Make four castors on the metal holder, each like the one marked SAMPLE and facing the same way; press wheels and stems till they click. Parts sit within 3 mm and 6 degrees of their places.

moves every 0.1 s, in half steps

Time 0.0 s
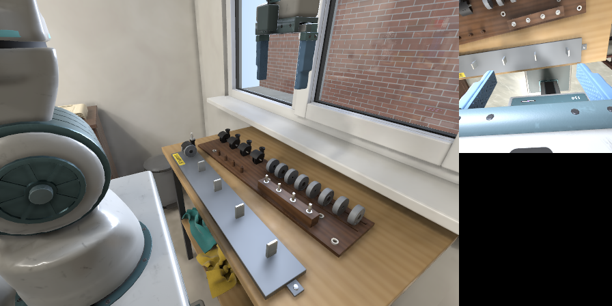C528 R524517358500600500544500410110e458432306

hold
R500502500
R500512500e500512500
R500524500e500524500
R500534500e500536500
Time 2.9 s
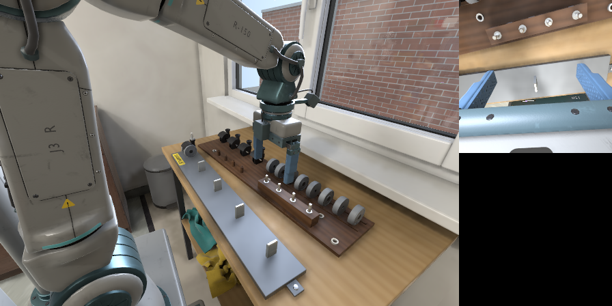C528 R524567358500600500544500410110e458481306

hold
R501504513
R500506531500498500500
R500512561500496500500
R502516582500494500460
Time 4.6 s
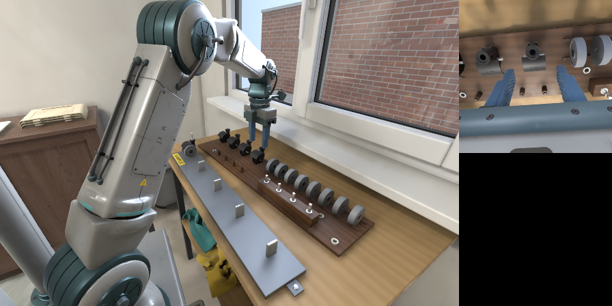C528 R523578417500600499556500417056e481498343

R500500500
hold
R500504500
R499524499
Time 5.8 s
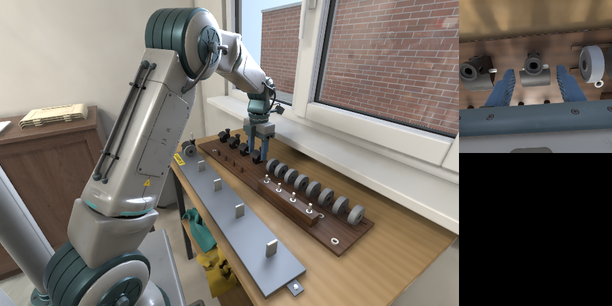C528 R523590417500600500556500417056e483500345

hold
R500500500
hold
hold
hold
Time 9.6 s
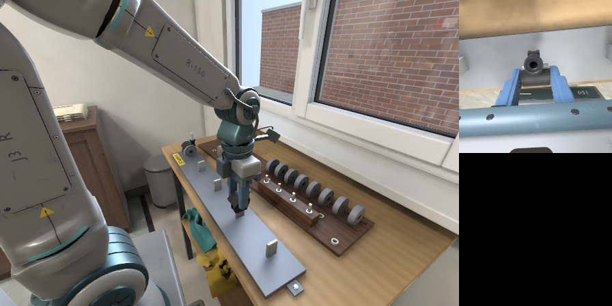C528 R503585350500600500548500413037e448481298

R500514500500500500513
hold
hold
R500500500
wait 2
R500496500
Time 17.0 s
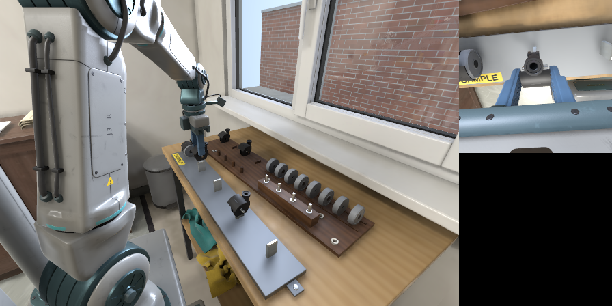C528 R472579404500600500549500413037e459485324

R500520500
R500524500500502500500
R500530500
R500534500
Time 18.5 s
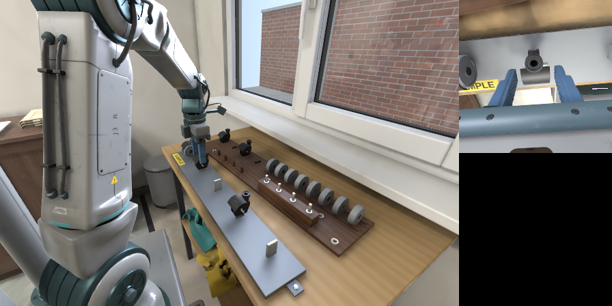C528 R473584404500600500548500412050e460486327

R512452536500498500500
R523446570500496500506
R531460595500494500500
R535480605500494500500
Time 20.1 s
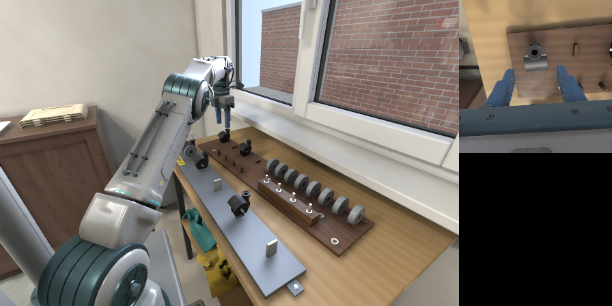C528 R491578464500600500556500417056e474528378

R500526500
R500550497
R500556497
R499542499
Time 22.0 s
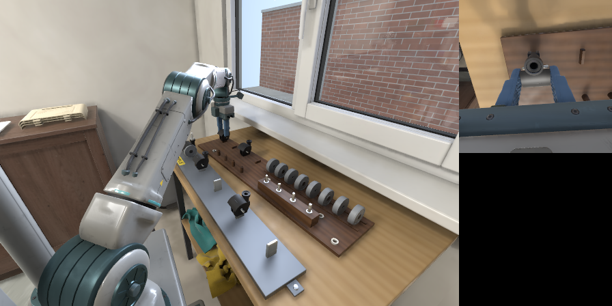C528 R491587463500600500556500417037e474527377

R501456458500502500500
R500464417
R500474391500504500500
R500486388
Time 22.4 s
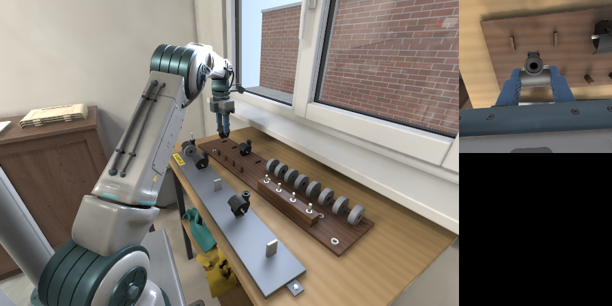C528 R491579449500600501555500416037e474510363

R500494388499504501500
R500494388
R500494388499504501500
R500496388
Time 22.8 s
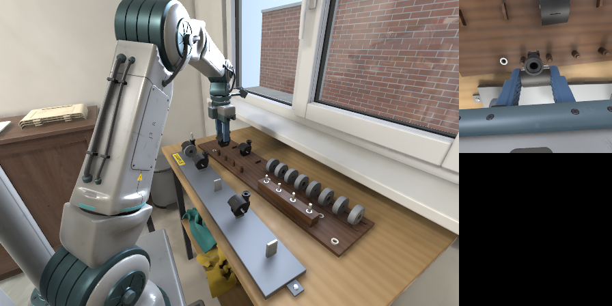C528 R492578426500600501553501415037e471495344

R500496388
R500494388499504499500
R499494387
R500494388499504501500
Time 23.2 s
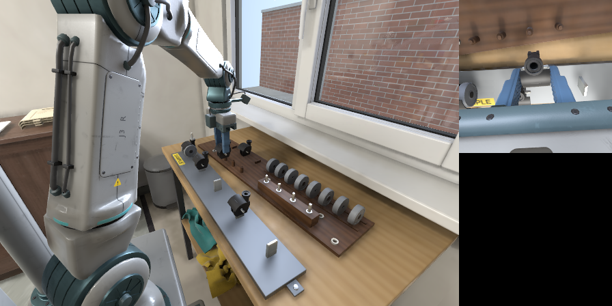C528 R492578406500600501551500414037e464486325

R500494391
R500494400499502501500
R498496424
R501498449499502499500
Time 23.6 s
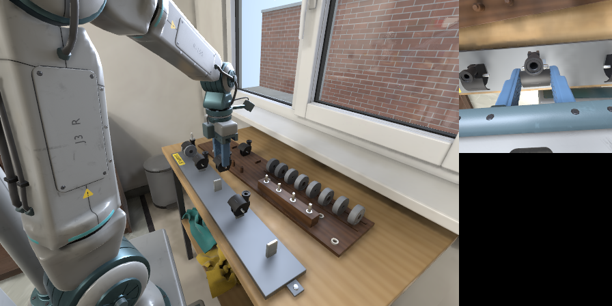C528 R492576382500600501550501413037e456482310

R500500477
R500498492
R500500500499500501500
hold
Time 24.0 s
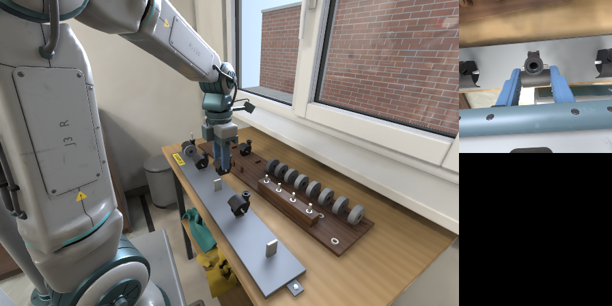C528 R492576379500600500549500413037e455482308

hold
R492502497
R483504491
R479504490
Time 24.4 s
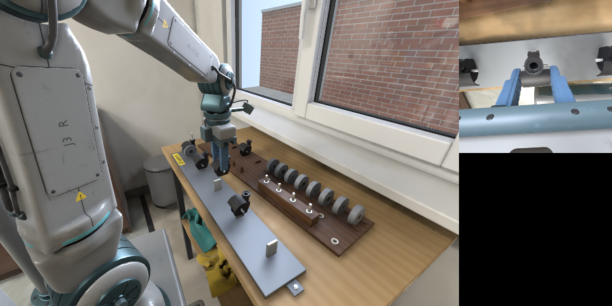C528 R491577379500600500549500413037e454481308

R479506490
R487510493
R494516497
R500522500
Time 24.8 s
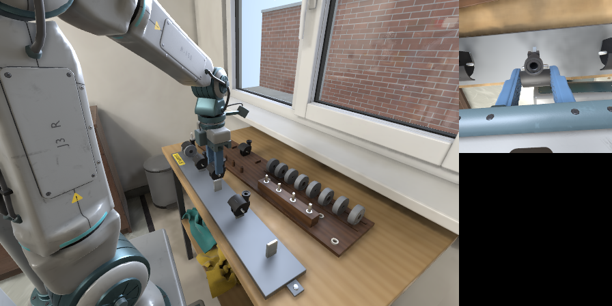C528 R488579377500600500549500413037e453481307

R500524500
R500528500
R500532500
R500526500
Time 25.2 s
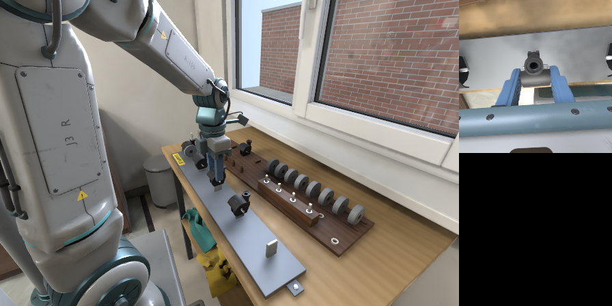C528 R488585377500600500549500413037e455482309

R500514500500500500513
R500506500
hold
hold
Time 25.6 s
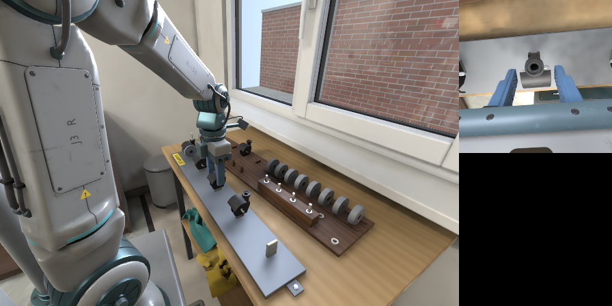C528 R488587377500600500549500413050e455482310

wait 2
R501494499
R501488499
R500478500
R503468506
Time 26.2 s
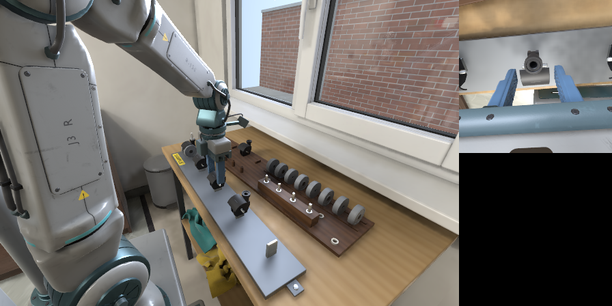C528 R488585377500600500549500413050e455482309

R515460536500498500500
R533458568500496500506
R542472593500496500500
R545486598500496500500
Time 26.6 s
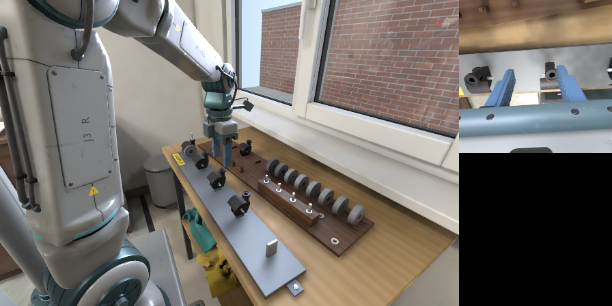C528 R493577389500600500551500414056e460483316

R545498601500496500500
R546504603500494500500
R545504601
R545504601501496499500
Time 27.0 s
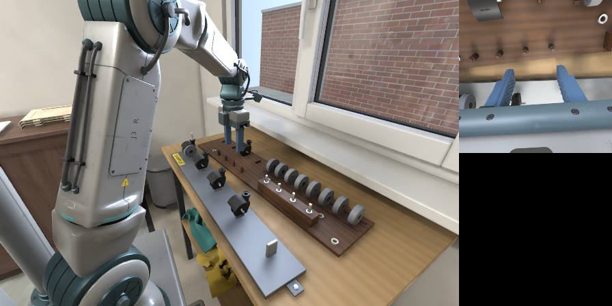C528 R502577410499600499553499415056e472490334

R545504598501496499500
R542504593503496500500
R533504571503496500500
R522502546
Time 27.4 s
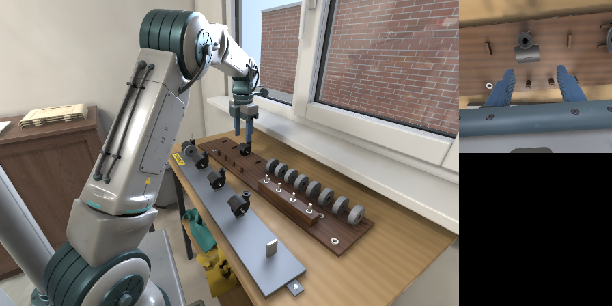C528 R510578428499600500555500417056e480501349

R510500521
R504500507
hold
hold
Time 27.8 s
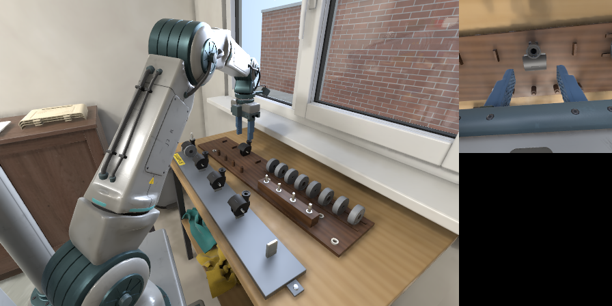C528 R512578432500600500556500417056e481503351

R499526501
R500552503
R500558503
R500544500
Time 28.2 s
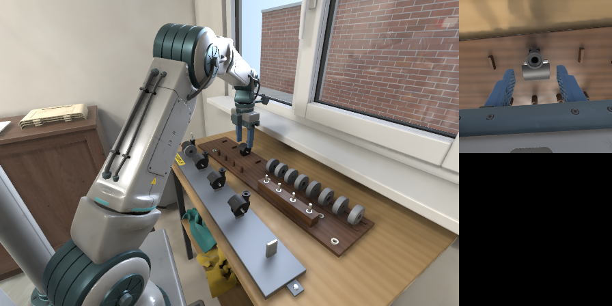C528 R512587433500600500556500417056e482504353

R501528499
R501518499
hold
hold
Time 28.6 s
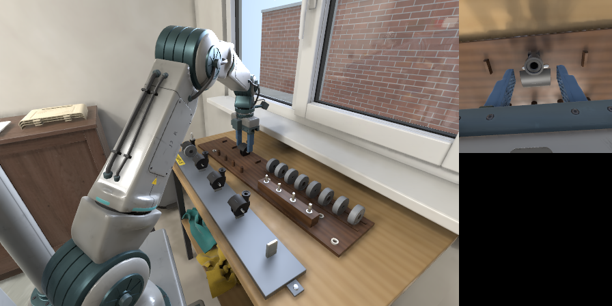C528 R512590432500600500556500417056e483505354

hold
R500500500500500500468
hold
hold
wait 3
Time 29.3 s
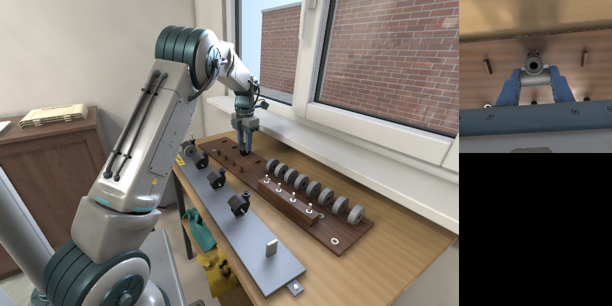C528 R512590432500600500556500417037e483505354

R500492500
R500482500
R500466500
R500452494
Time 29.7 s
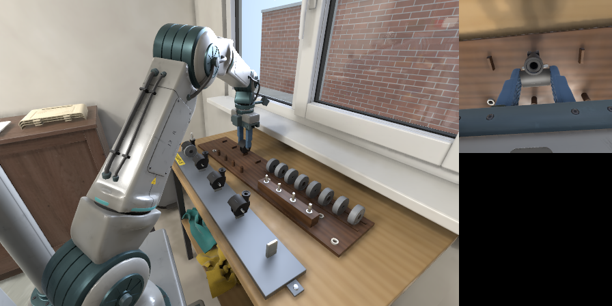C528 R512586432500600500556500417037e482505353

R503440463
R505438428500502500500
R507452401
R509474391497504500500
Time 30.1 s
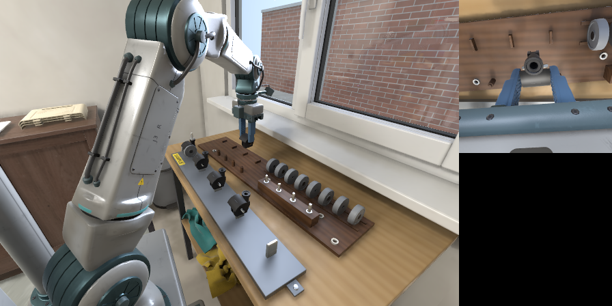C528 R513575417500600501555501417037e478496341

R510492387
R510498387
R509502386500502500500
R509502386500504500500
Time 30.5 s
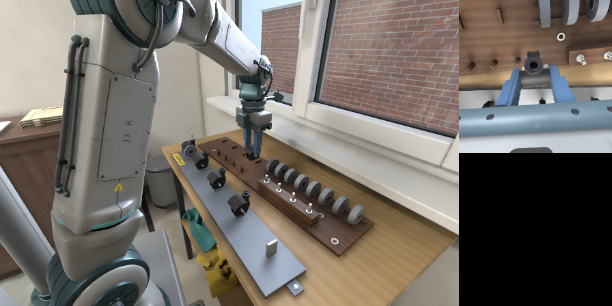C528 R516575393500600500554500416037e472487325

R507502387
R510502387499502501500
R509502386499502501500
R509502386
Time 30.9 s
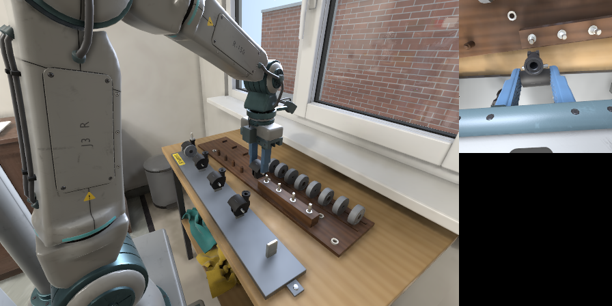C528 R518575370500600500552500415037e463483312

R509502386500504500500
R510502387
R509502388
R509502388497502500500
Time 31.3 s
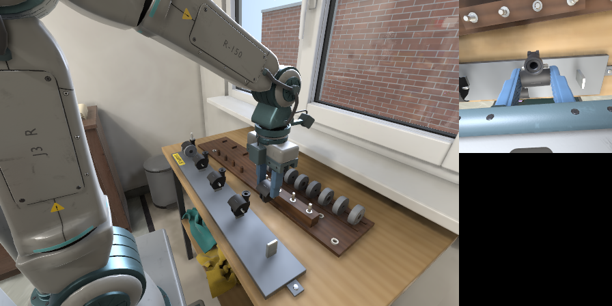C528 R521576346500600501551501414037e454481303

R509502388
R507502395499504501500
R506502419
R505502448
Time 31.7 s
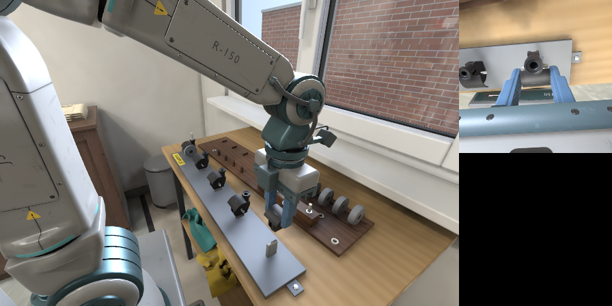C528 R522576327499600500549501413037e448481298

R503500475499500499500
hold
hold
hold
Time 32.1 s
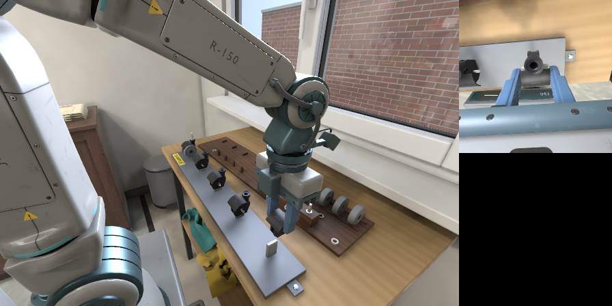C528 R523576325500600500549500413037e448481297

R493504496
R485506493
R479506490
R482508490
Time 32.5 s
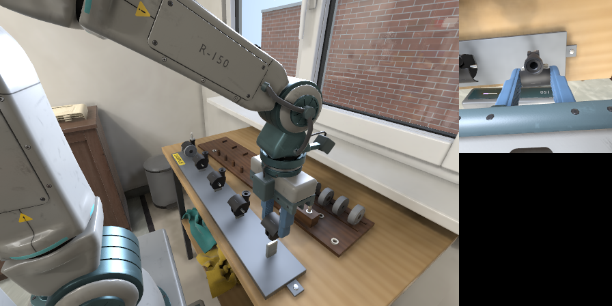C528 R520577323500600500549500413037e445481296

R489512494
R497516497
R500520500
R500524500
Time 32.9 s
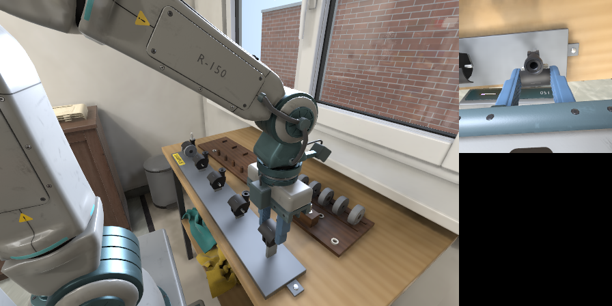C528 R519581322500600500549500413037e445481296

R500530500
R500534500
R500526500
R500514500500500500513
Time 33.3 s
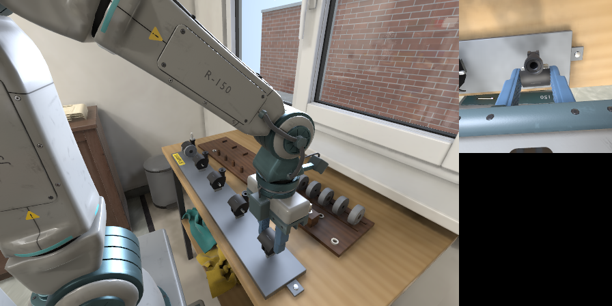C528 R519587322500600500549500413037e449481298

hold
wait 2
R500500500
hold
hold
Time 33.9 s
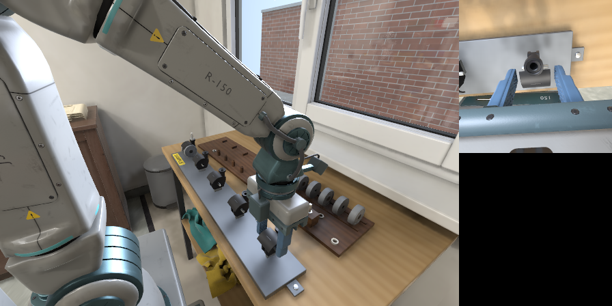C528 R519587322500600500549500413050e449481298

R500496500
R500488500
R500478500
R503470503500498500500
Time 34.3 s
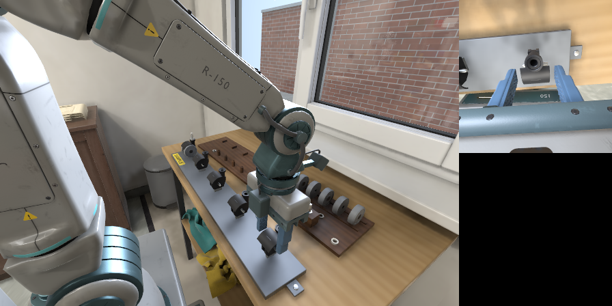C528 R519585322500600500549500413050e448481297

R521470513500486500500
R535478522499472499500
R539488523500464497500
R529494519500462497500
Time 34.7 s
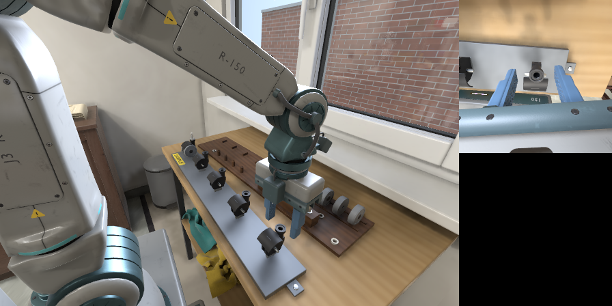C528 R524580326501600500563499422050e451481299

R529498516499464496500
R531500517499464496500
R532500519500462497500
R532500522500462497500
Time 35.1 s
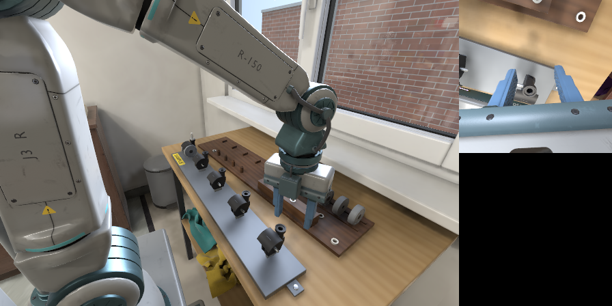C528 R531580330504600500583497445050e456481301

R536500523499464496500
R536502523499464496500
R539502523499462496500
R539502523500462497500
